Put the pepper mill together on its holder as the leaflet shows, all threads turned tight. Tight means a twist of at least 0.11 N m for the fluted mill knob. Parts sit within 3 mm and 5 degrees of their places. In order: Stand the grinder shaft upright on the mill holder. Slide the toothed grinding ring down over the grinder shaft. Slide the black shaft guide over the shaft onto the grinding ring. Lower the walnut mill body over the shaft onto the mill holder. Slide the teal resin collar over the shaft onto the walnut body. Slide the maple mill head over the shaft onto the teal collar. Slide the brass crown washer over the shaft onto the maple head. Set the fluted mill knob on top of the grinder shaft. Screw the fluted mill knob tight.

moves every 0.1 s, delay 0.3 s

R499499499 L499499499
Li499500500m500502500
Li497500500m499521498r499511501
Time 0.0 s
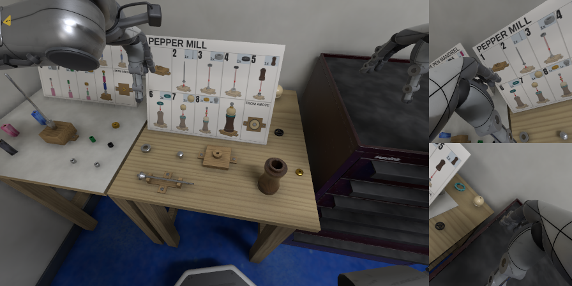C550 R598559348500600500490500599104t509490633i525612635m507613635r489613631e651556267 L460561353500600500510500400104t509510633i525388635m506387635r489387631e378533307

Li494500500m498547484r499545493
Li493500500m500559458r500564468
Lm501543454r501555443
Li497500500m502519466r502526449
hold
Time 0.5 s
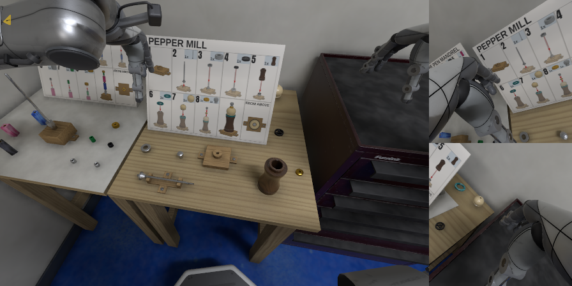C550 R598559348500600500490500599104t509490633i525612635m507613635r489613631e651556267 L460561353500600500510500401083t509510633i519388635m505434618r487431623e378533307

Lm500501493
Lm500500495r500500497
R499497498 L499498498
R499491498e500492501 L499492498e500494500
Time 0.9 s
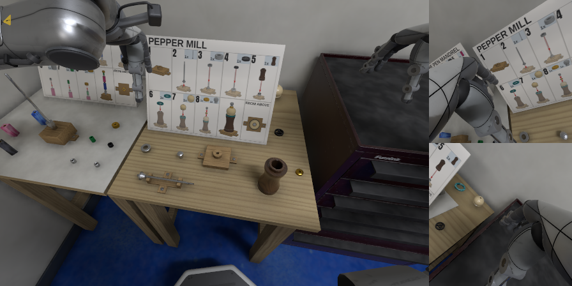C550 R598559348500600500490500599104t509490633i525612635m507613635r489613631e651556267 L460561353500600500510500401073t509510633i516388634m507453584r489457573e378533307

R499484499e500485501 L499485499e500487500
R499478498e500479501 L499478499e501482501
R499477498e500478501 L499477498e501480501
R499477499e500478501 L499478498e501479501
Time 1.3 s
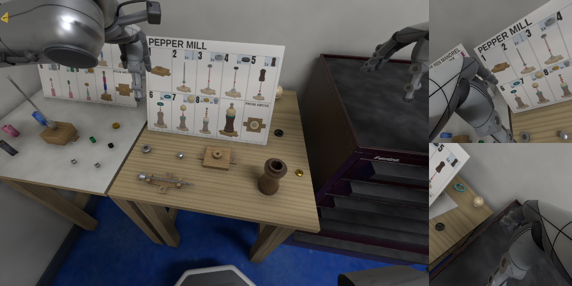C550 R598558348500600500490500600104t509490633i525612635m507613635r489613631e651555267 L460560353500600500510500401074t509510633i516388634m506453581r489457571e378533307

R499477499e500477501 L499478499e500479501
R499477499e500477500 L499477499e501479501
R500476498e500477501 L499476499e501479501
R500478498e500478501 L499478499e500480500
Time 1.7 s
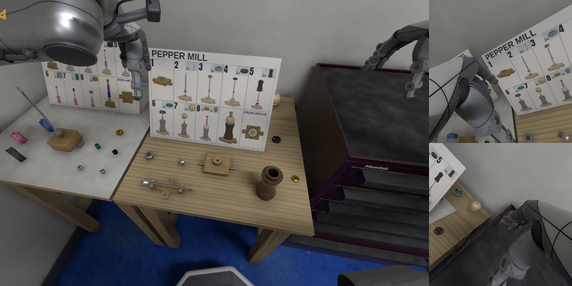C550 R598557348500600500490500599104t509490633i525612635m507613635r489613631e651555267 L460559353500600500510500401074t509510633i516388634m506453580r489457571e378533307

R499483499e500482501 L499483499e500484500
R499485499e500485501 L499485499e500486501
R499480499e500481501 L499481499e500482501
R499477498e500477501 L499477498e500479501
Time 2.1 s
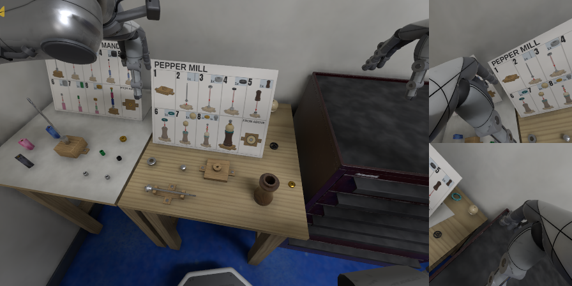C550 R599557348500600500490500599104t509490633i525612635m507613635r489613631e651554267 L460559353500600500510500400074t509510633i516388634m506453580r489457571e378532307

R499479498e500479500 L499480498e500481500
R499485498e500485500 L499486498e500486501
L499493499e500493501
R499498499
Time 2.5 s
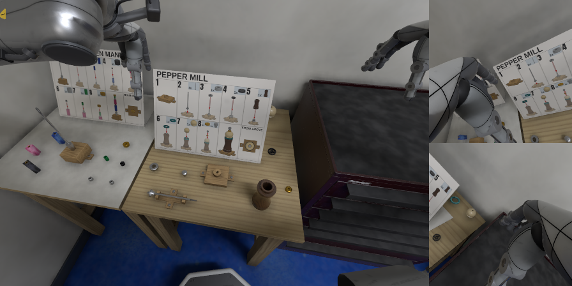C550 R599557348500600500490500599104t509490633i525612635m507613635r489613631e651555267 L460559353500600500510500400074t509510633i516388634m506453580r489457571e378532307

hold
hold
hold
hold
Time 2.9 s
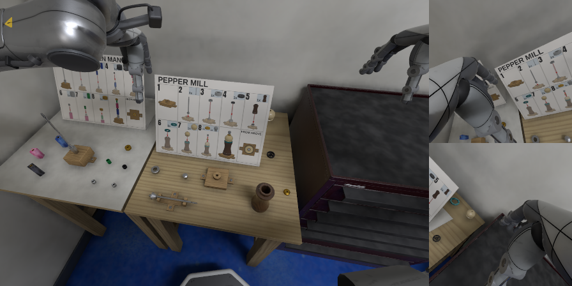C550 R599559348500600500490500599104t509490633i525612635m507613635r489613631e651556267 L460561353500600500510500400074t509510633i516388634m506453580r489457571e378534307

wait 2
B499498503
B494490513
B488480528
B483470542
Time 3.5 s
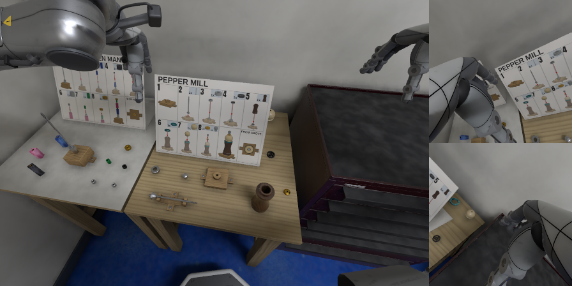C550 R599559348500600500490500599104t509490633i525612635m507613635r489613631e652556267 L460561353500600500510500400074t509510633i516388634m506453580r489457571e378534306

B479461553
B475454562
B473450568
B472448571
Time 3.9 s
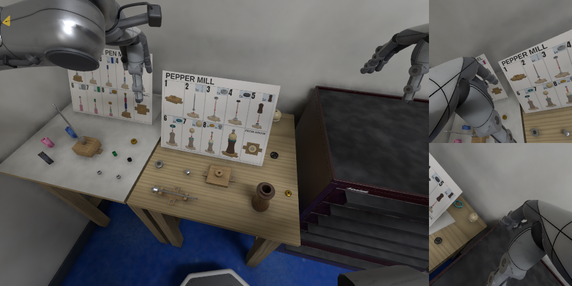C550 R599559348500600500490500600104t509490633i525612635m507613635r489613631e654556269 L460561352500600500510500400074t509510633i516388634m506453580r489457571e379533303

B472448571
B474451567
B476456560
B479462551
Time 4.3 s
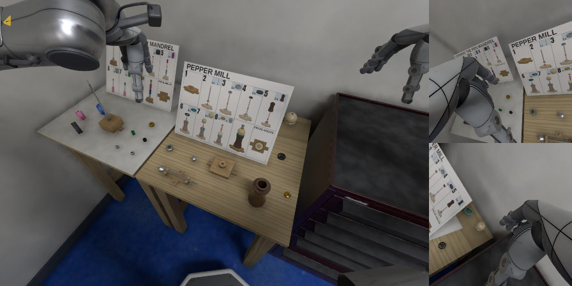C549 R599559348500600500490500599104t509490633i525612635m507613635r489613631e653556270 L460561353500600500510500400074t509510633i516388634m506453580r489457571e378534302

B484471540
B490482526
B495492511
hold
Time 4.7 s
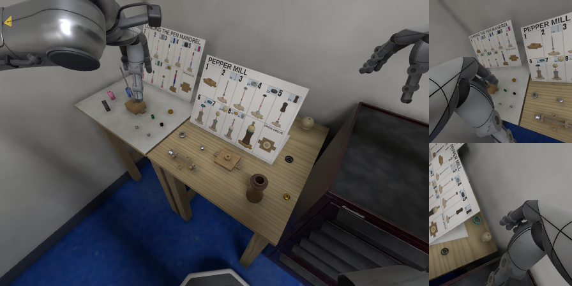C549 R598559348500600500490500599104t509490633i525612635m507613635r489613631e651556269 L460561353500600500510500401074t509510633i516388634m506453580r489457571e377534305

hold
hold
hold
hold
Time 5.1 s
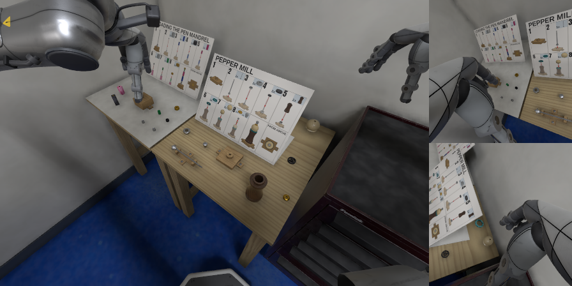C550 R598559348500600500490500599104t509490633i525612635m507613635r489613631e651556267 L459561353500600500510500401074t509510633i516388634m506453580r489457571e377534307

hold
hold
hold
hold
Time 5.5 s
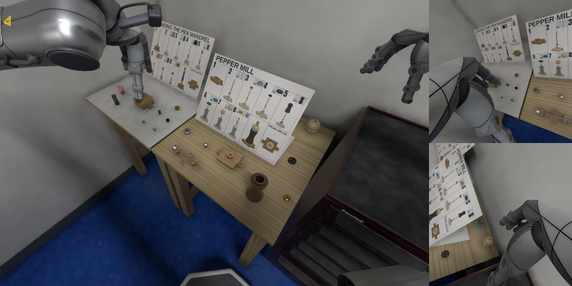C550 R599559348500600500490500600104t509490633i525612635m507613635r489613631e651556267 L460561353500600500510500400074t509510633i516388634m506453580r489457571e378534307

hold
hold
hold
hold
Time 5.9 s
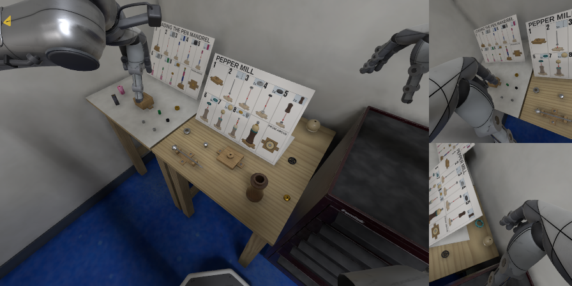C550 R599559348500600500490500599104t509490633i525612635m507613635r489613631e651556267 L460561353500600500510500400074t509510633i516388634m506453580r489457571e378534307

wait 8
L502513500500504500500t501497501i500505501
L505529502500509500500t501494501i500508501
L507541503500513500500t502491501i500511501
L508548504500515500500t502489500i500510500
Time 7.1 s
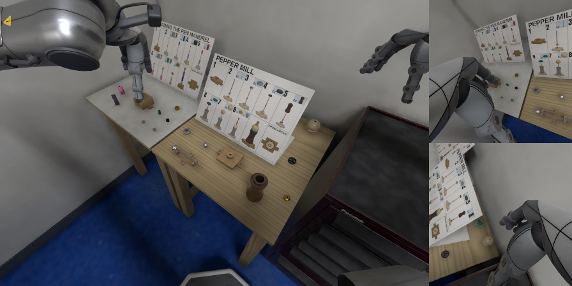C550 R599559348500600500490500600104t509490633i525612635m507613635r489613631e651556267 L460563353500600500508500400073t509510633i516389635m506453580r489457571e378535307

L510551504501516499500t502490500i500510499
L510552504501516499500t502491498i500510495
L510552504500516499500t502491495i500511492
L510553504500517499500t502490492i500510490e499534493
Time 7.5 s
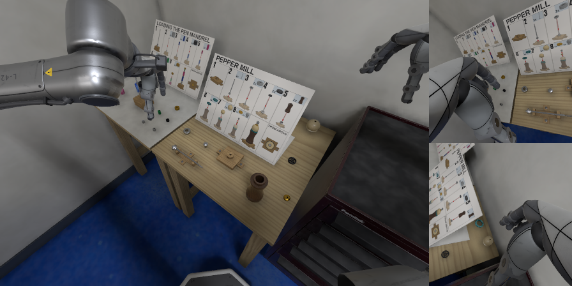C550 R599559348500600500490500599104t509490633i525612635m507613635r489613631e651556267 L465583355499600499486499401053t511497634i516403635m506453580r489457571e376550306

L510553504501517499500t502490490i500510493e501533493
L510552504501516499500t502490493i500510496e503532494
L511552504501516499500t502490496i501510499e505530495
L510552505501515499500i501510500
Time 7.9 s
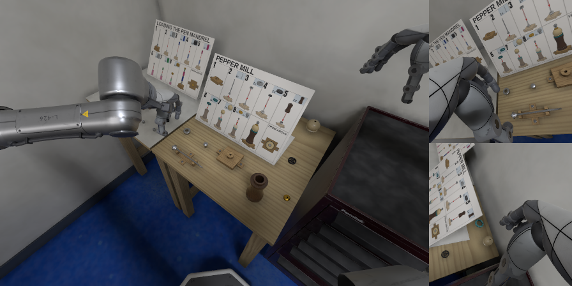C550 R599559348500600500490500599104t509490633i525612635m507613635r489613631e651556267 L469607358499600499462499408033t514484626i516417625m506453580r489457571e376565304

L509549504501513499500t501495500i501505500
L507546503501511499500t501496500i501505500
L504538501500507499500t501496500
L502528500501504499500t501496500
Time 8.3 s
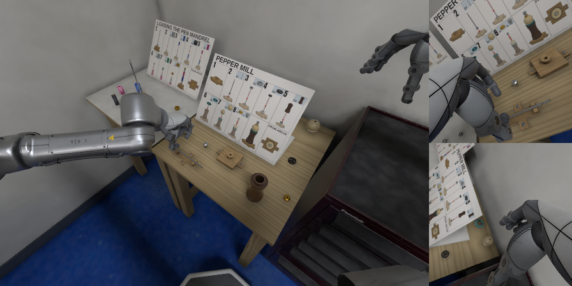C550 R599559348500600500490500600104t509490633i525612635m507613635r489613631e651556267 L474629360499600500442499419018t515475622i518428624m507453580r489457571e379577302

L501514499t501495500
L499504499t500498499i500503499
Lt501494498i501507497m500500498r500499498
L499499500500500500500t500499500i500501500m500499500r500499500
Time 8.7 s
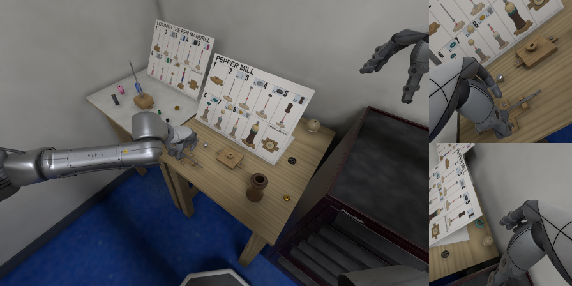C550 R599559348500600500490500599104t509490633i525612635m507613635r489613631e651556267 L476642360500600500436500423012t516470623i518431624m507453580r489457571e381585300

Lt500499501i499498501r500500501
Lm500500501
hold
hold
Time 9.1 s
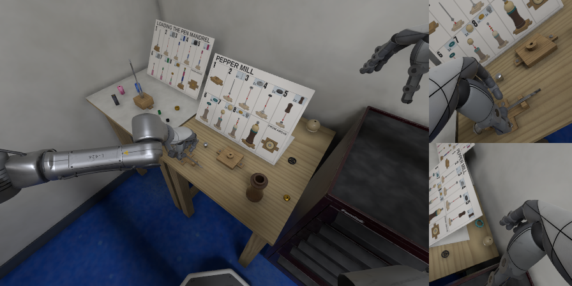C550 R599559348500600500490500599104t509490633i525612635m507613635r489613631e651556267 L476642361500600500436500423008t517467622i519433623m507453580r489456571e381585300

L499498498
hold
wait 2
L499507499
L498515500
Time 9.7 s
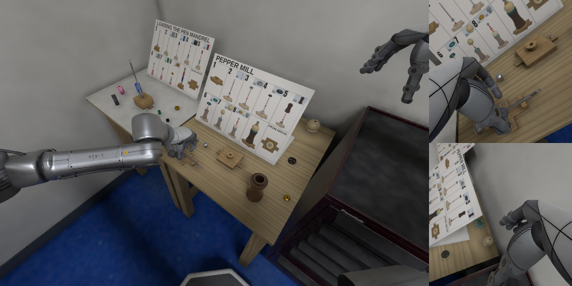C550 R599559348500600500490500599104t509490633i525612635m507613635r489613631e651556267 L476642360500600500436500423009t517467623i518432624m507453580r489457572e380584300

L498517500500499500500
L499515499
L500511499
L500507499
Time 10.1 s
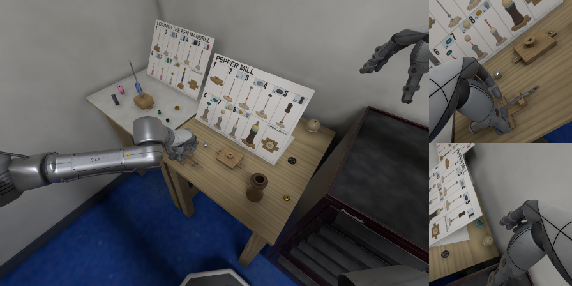C550 R598559348500600500490500599104t509490633i525612635m507613635r489613631e651556267 L475647361500600500436500423009t517467623i518432624m507453580r489457572e381588299

L499504498
hold
L499499499
Lt500497500i500502500
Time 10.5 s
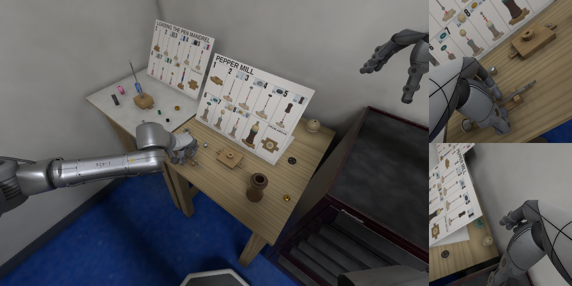C550 R599559348500600500490500600104t509490633i525612635m507613635r489613631e651556267 L475651361500600500437500423009t517467623i518432624m507453580r489457572e382590298

Lt501494500i501505500
Li501506500
Lt501494500i501506500
Lt501494500i500506500
Lt501494500i500506500
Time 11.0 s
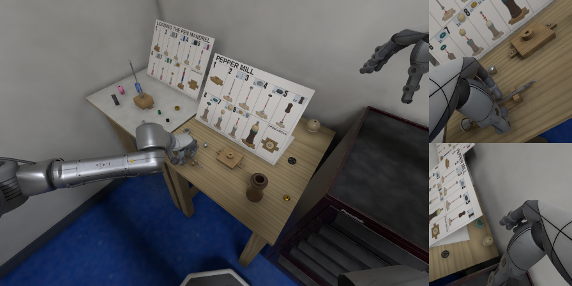C550 R599559348500600500490500599104t509490633i525612635m507613635r489613631e651556267 L475651361500600500437500423004t517464623i519434624m507453580r489457572e382590298

Lt501494500i501506500
Lt500497499i501504498
Lt501492496i502508494m500500498r500500497
Lt501487493i502513491m500500496
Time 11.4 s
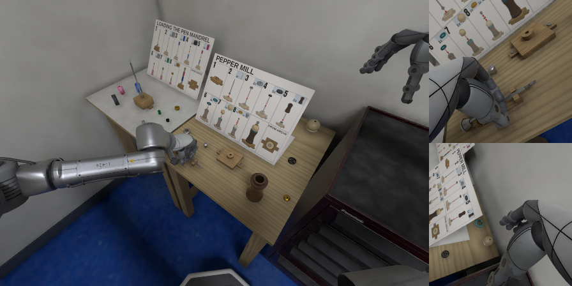C550 R598559348500600500490500599104t509490633i525612635m507613635r489613631e651556267 L475651361500600500437500423000t518458623i519440625m507453580r489457572e382590298

Lt501486494i502513492r500500497
Lt501487494i503513493m500500497r500500497
Lt501487495m500500497r500500497
Lt501487495m500500497r500500497
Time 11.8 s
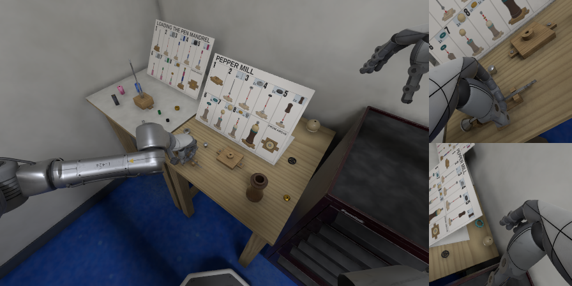C550 R598559348500600500490500599104t509490633i525612635m507613635r489613631e651556267 L475651361500600500437500423000t519457622i519441623m507453577r489457569e382590298

Lt501488495m500500497r500499497
Lt501488495m500500497r500499497
L499495499e499494503
L499491499t502488495m500500497r500499497
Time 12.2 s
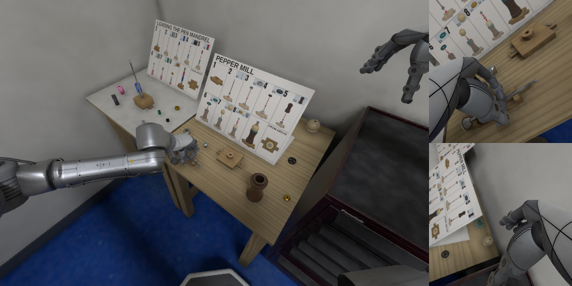C550 R598559348500600500490500599104t509490633i525612635m507613635r489613631e651556267 L475651361500600500437500423000t519456622i523441624m507453573r489457565e382590298

L500486499
L500481499500501499500
L502471499498501498500m500499498r500498499
L505461499497501496500
